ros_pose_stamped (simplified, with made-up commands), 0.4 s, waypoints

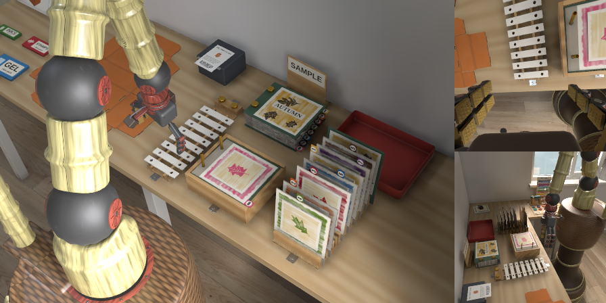R 425 232 961, 14 23 -96, -10 -96 -25, 129. Base. Camera -253 -620 2075, 49 45 -75, 61 -79 -8
pose: {position: {x: 0.4247, y: 0.2319, z: 0.9608}, orientation: {x: -0.989, y: 0.057, z: -0.064, w: 0.121}}
gripper: {position: 0.1288}
base: {forward: 0.0000, left: 0.0000, turn_left: 0.000}

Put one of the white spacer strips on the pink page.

pose: {position: {x: 0.4283, y: 0.2662, z: 0.9403}, orientation: {x: -0.996, y: 0.035, z: -0.038, w: 0.075}}
gripper: {position: 0.1320}
base: {forward: 0.0000, left: -0.0001, turn_left: 0.000}
